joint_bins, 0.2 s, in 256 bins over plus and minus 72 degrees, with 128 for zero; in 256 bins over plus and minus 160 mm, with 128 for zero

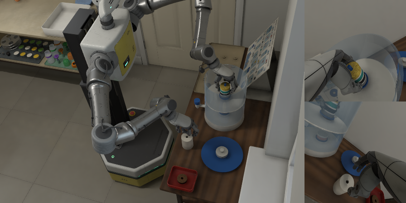R joints 52 79 -61 128 -135 65 -108, 513 -278 886, 3 0 -100, 100 0 3, 58, tips 13 14 134, 25 87 136, 6 87 136, -11 43 71. L joints 106 36 -113 111 49 -53 122, 657 -42 972, 2 -16 -99, -100 0 -3, 42, tips 14 -21 134, 26 -79 135, 7 -79 135, -11 -47 60. Torso joints 699. Base. Camera 866 -1249 2382, -30 57 -76, 94 32 -13

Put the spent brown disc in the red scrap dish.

128 128 128 128 128 128 128 142 128 128 128 128 128 128 128 128 128 128 128 128 128 128 128 128 128 128 128 67 128 128 128 128 128 128 128 128 128 128 128 128 128 128 128 128
